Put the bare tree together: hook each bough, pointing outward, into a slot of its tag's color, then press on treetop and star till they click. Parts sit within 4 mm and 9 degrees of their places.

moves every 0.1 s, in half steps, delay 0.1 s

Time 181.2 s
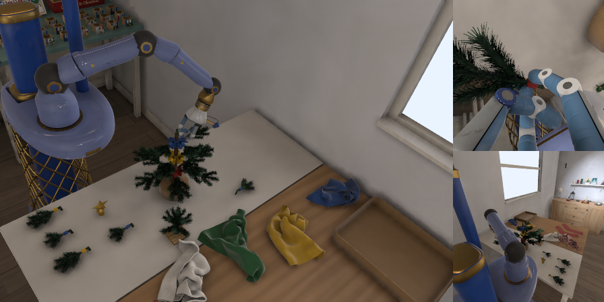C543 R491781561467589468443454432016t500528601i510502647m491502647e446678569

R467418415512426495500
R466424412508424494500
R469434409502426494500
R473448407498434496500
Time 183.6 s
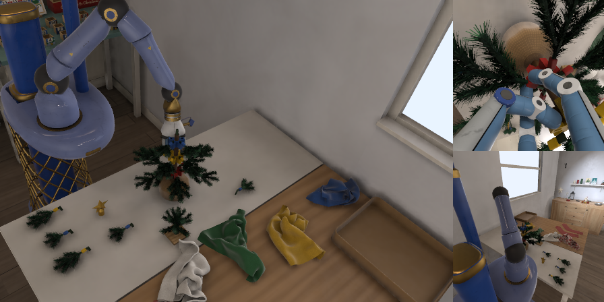C543 R483767517510593464525463410016t500528602i510503648m491502647e428644548

R498504499
R500508497
R500510497497500500500
R501510498494500501500
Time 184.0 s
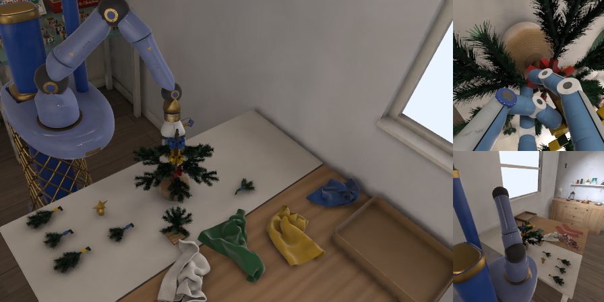C543 R483768517510593464525463410016t500528601i510502647m491502647e428645548

R500510500
R500510500
R498506499
hold
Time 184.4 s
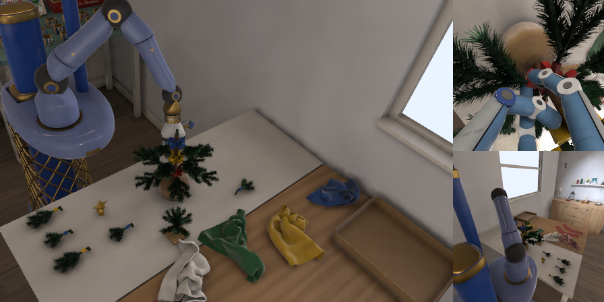C543 R483770517510592462525461411016t500528601i510502647m491502647e430647551

hold
Rt500500501i508504500m491505500
Rt500500499i509505499
Rm491505499
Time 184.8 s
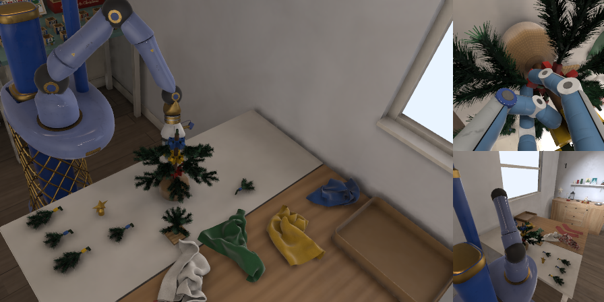C543 R483770517510592462525461411017t500528602i511503647m490502647e430647551

Ri507505500m492505500
Ri501503500m498503500
Rt500500501i498502501m501502501
Ri497501500
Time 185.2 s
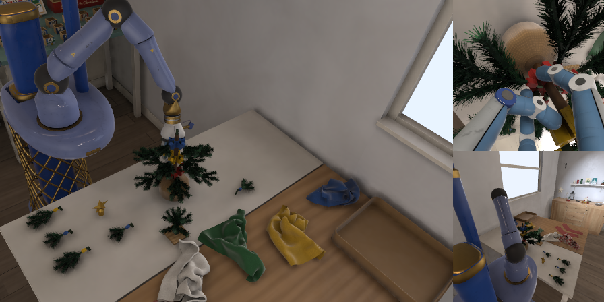C543 R483770517510592462525461411031t500528600i520508646m481508646e430647551

Rt500500502m502501500
hold
hold
R499484504491500498500
R497468510485500496500
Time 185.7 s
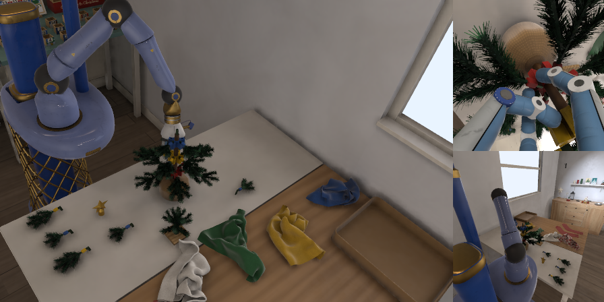C543 R483770517510592462525461411029t500528603i517509647m483510647e430647551

R494456526487500497500
R486450535492498501500
R469450534491494508500e455470507
R444458527489490514500
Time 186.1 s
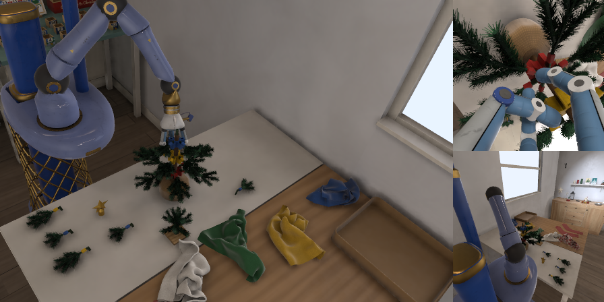C543 R482762521512588455525453415029t500528603i517510647m483510647e424643557

R416468508484482526500
R392478489482476537500
R382488467483470546500
R385498451486468551500
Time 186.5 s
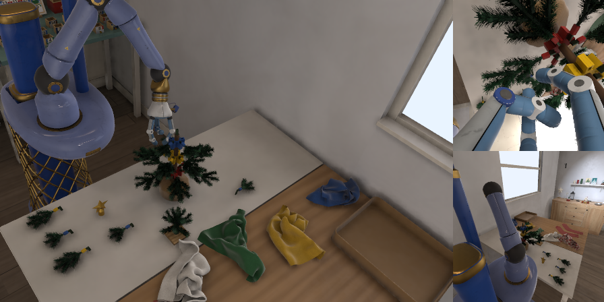C543 R465754524504585447543451424029t500528603i517510647m483510647e414636557

R393508435497466554500
R403514420507464558500
R413522407518460559500
R425530402528456557500
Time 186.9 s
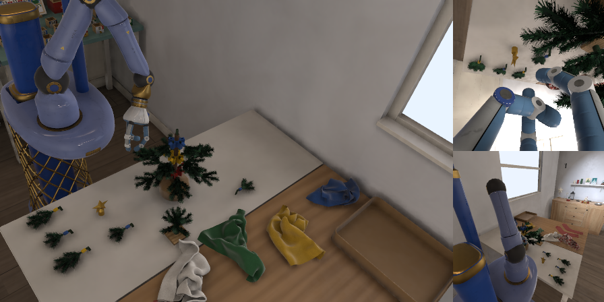C543 R439756508484581444579476444029t500528603i517510647m483510647e412634548

R430540400542452550500
R431544401552450541500
R434544414555452525500
R436540426555454509500
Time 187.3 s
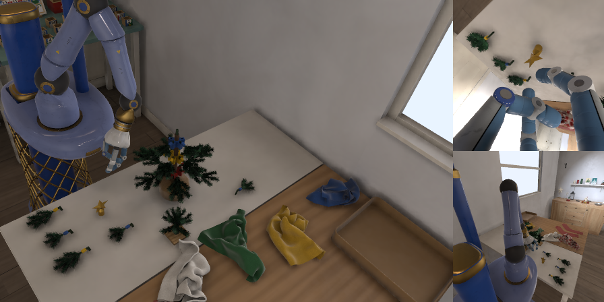C543 R424765487472589463595519476029t500528603i517510647m483510647e414635527

R436538439549456497500
R434534448543458486500e438504396
R434530458538462479500e423506402
R435528462535464477500e398512397
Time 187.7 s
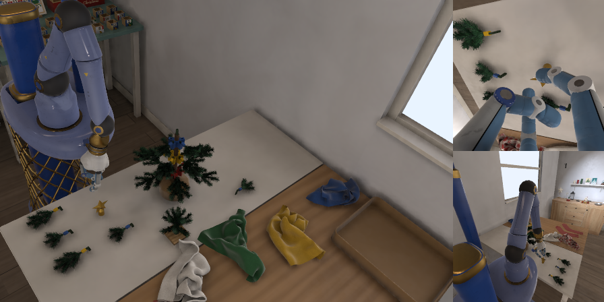C543 R412773477481597486597520509029t500528603i517510647m484510647e406636510

R434528466529466472500e376518402
R433528471527468468500e355526411
R431526471525468464500e341538423
R423530470524468458500e324556437
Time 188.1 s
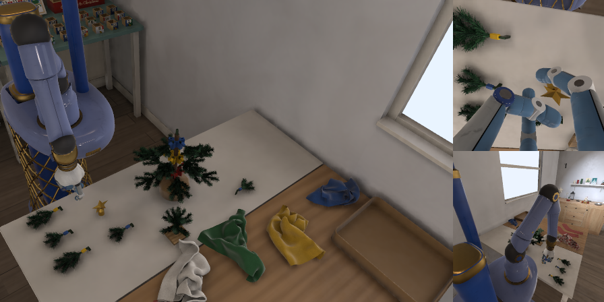C543 R399779470501600506594497535029t500528603i517510647m484510647e382640490

R413534470522466451500e305578453
R421530473517470452500e326584475
R438522480511478462500e369574492
R463516488506486477500e420550499
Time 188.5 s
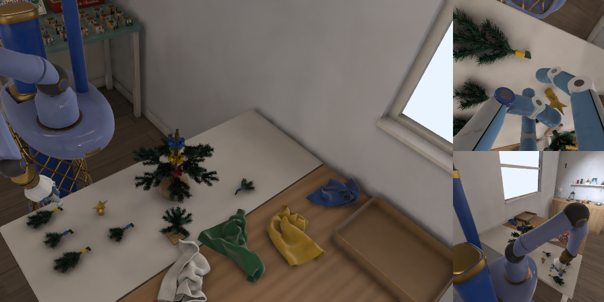C543 R381786464531591526574460553029t500528603i517510647m484510647e340658480

R484508494502494488500e467522502
R496502499e493504502
Re500498500
hold
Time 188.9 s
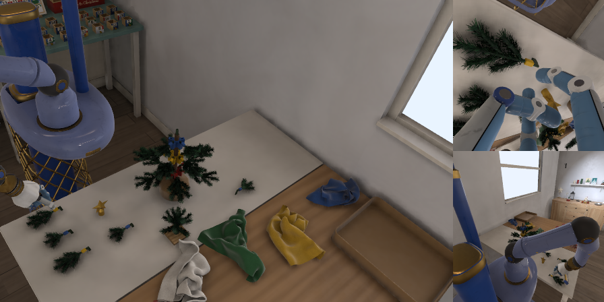C543 R378787464537588529568453556029t500528603i517510647m484510647e335661480

hold
Rt500499503
Rt500491519
Rt500491519
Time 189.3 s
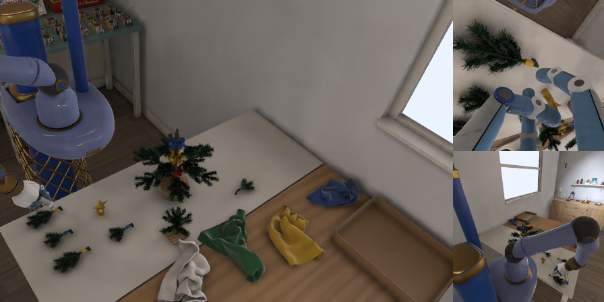C543 R378787464537588529569453556027t500526609i517510647m484510647e335661480

Rt500493514
hold
hold
hold
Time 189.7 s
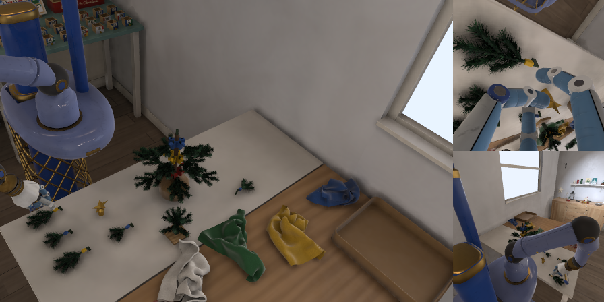C543 R378787464537588529569453556023t500519623i517510647m484510647e336661480

hold
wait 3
R505514507502498501500
R509528510501494498500
R510538510501494498500
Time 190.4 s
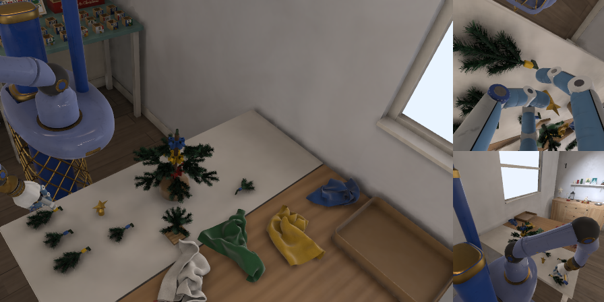C543 R379790465536588530567453557023t500519623i517510647m484510647e336663478

R507542511501496498500
R505540507
R502534501498498499500
R500518500
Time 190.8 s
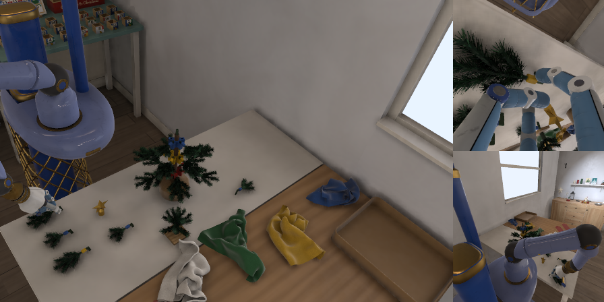C543 R380798466537588532566452558023t500519623i517510647m484510647e335669474

hold
hold
R500500500
Ri492495500m508495500
Ri491495500m509495500
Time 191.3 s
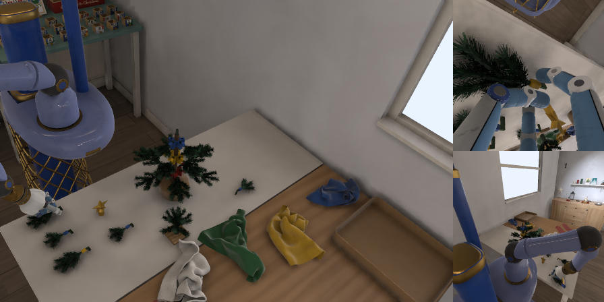C543 R380799466537588531565452558023t500519623i517510647m484510647e335671473

Ri491495500m508495500
Rm506497499
Ri491496498m508495498
Ri488495496m512494496
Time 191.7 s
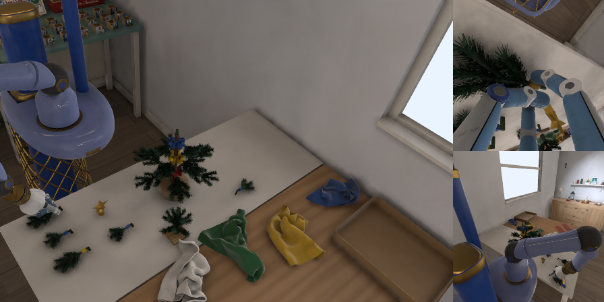C543 R380799466537588531565452558013t500519623i511505648m489506648e335671473

Ri485494493m514493494
Rt500500499i483493490m517493491
Rt500501497i482495490m518494490
Rt500501496i482496490m518496490
hold
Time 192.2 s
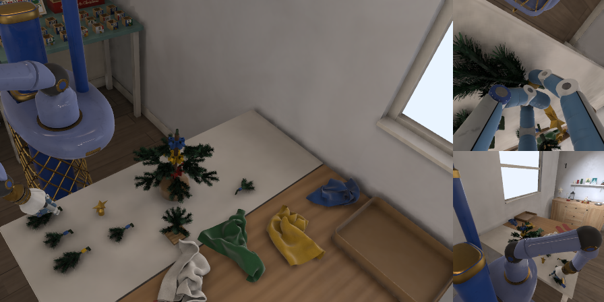C543 R380799466537588531565452558011t500520621i510503648m490503648e335671473

hold
hold
R498486499
R502466501
R516442508503504503500
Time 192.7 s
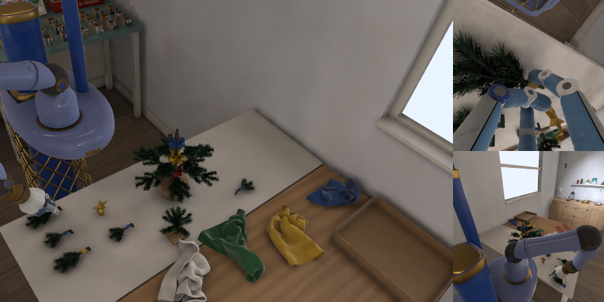C543 R380797466537588531565452558011t500520619i510503648m490503648e335670474

R537424515503510505500
R566418526505516509500
R587420539507520514500
R599426546510526519500
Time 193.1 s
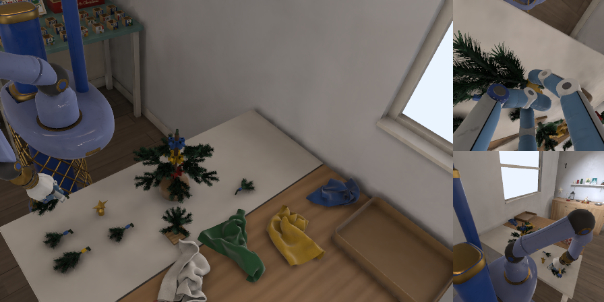C543 R390782470534589530573455551011t500520619i510503648m490503648e342656480

R606430551509528523500
R605436558508532528500
R603442564506534534500
R598444576504540539500
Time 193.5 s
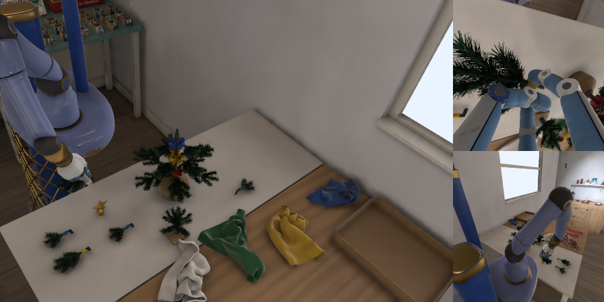C543 R415766483521594528592471528011t500520619i510503648m490503648e371637494

R592448587501544543500
R584452596494548545500
R580454600487552547500
R580454600480554540500
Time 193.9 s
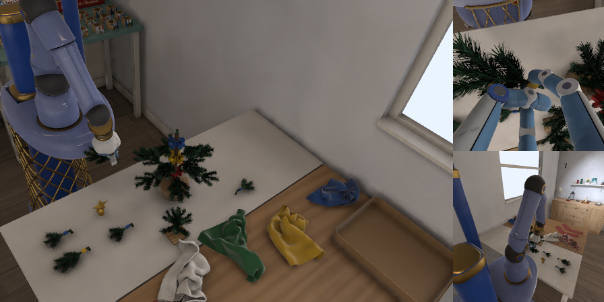C543 R433755503498598520600503495011t500520619i510503648m490503648e390629514

R583454597472556531500
R592454587463558516500
R602456571457560498500
R608458548455558473500
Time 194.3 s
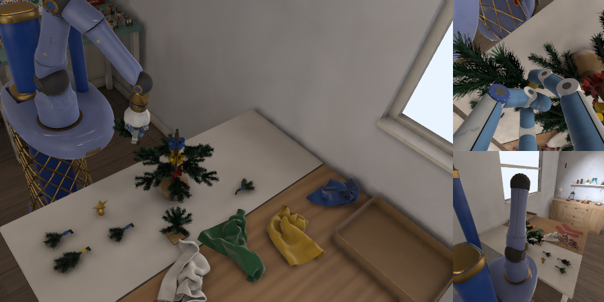C543 R452745520489599497588508452011t500520619i510503648m490503648e399628526

R608462527457552454500
R586472503471538445500
R558488486484524448500
R536508475492510465500
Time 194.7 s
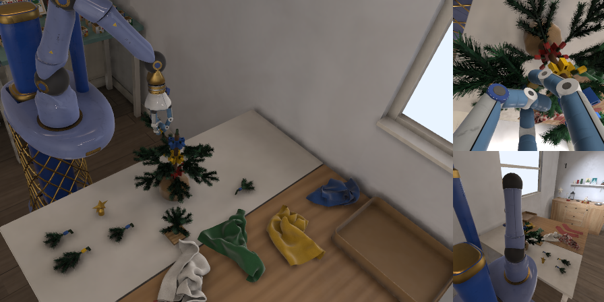C543 R471739521519595474566468432011t500520619i510503648m490502648e398627534

R525524474
R514522480501500496500
hold
hold
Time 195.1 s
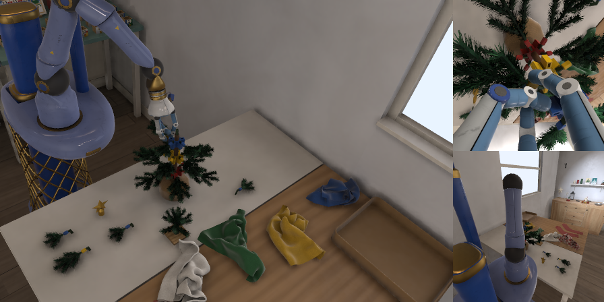C543 R475743518524593473563464431011t500520619i510503648m490502648e401628533

hold
R506508492497500497500
R510516485495498496500
R509518486
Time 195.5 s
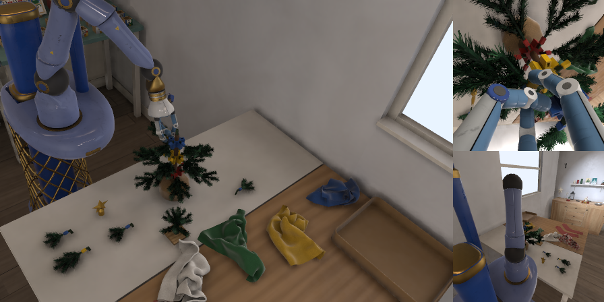C543 R476744516526592471563461432011t500520619i510503648m490502648e402629532

R508516491
R504512495
R501510498
R500508500
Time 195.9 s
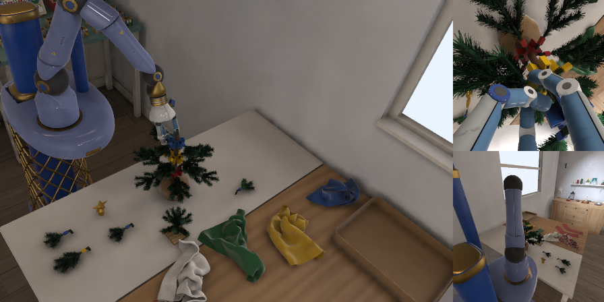C543 R477747515526592471563461433011t500520619i510503648m490502648e405630532

R501506498
R501504498
R500502500502500501500
hold
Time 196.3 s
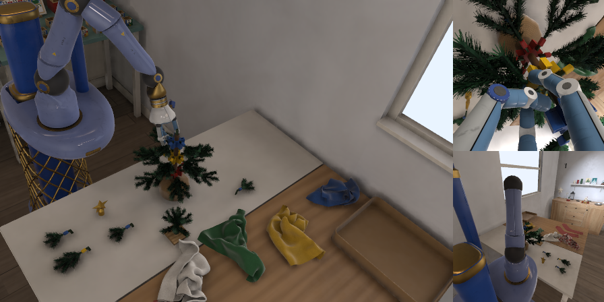C543 R478748515526592471563461433011t500520619i510503648m490502648e406631532

hold
R503502497505500504500
R504504495509500508500
R504508495511500509500
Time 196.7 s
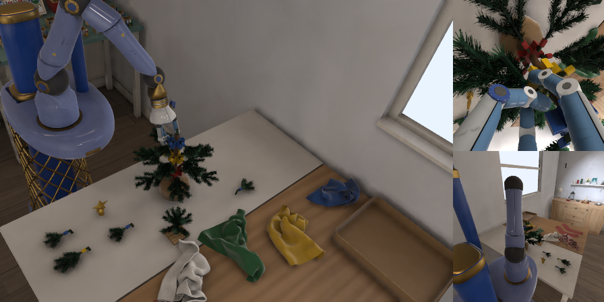C543 R478749515524593474564464432011t500520619i510503648m490502648e407631531

R503508497511500509500
R503508497
R501508498503500503500
hold
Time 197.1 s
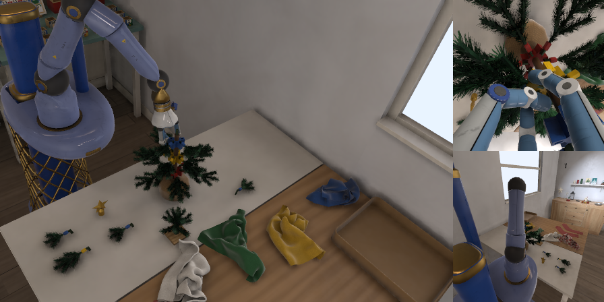C543 R478751514519596479565472430011t500520619i510502648m490502648e409633526

hold
hold
Rt500499503i508504500m492504500
Rt500500501i509505500m491505500
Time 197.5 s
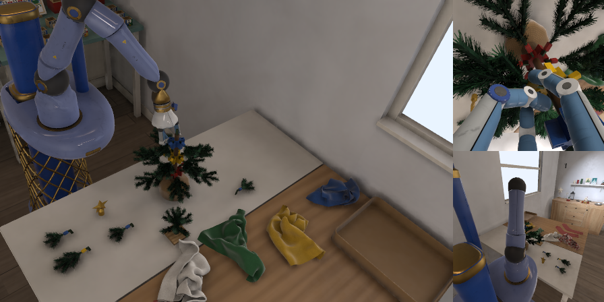C543 R478751514519596479565472430011t500520619i510502648m490502648e409633526

Ri509505499m491505499
Ri507505500m493505500
Rt500500501i501503500m499503500
Ri498502500m501502500
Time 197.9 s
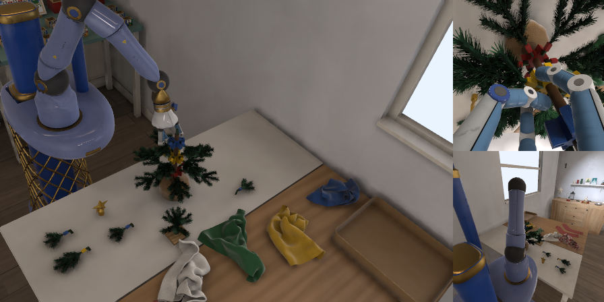C543 R478751514519596479565472430025t500520620i519508647m481508647e409633526

Rt500499502m502501500
Rt500499502m502500500
hold
hold
R497492503492500494500
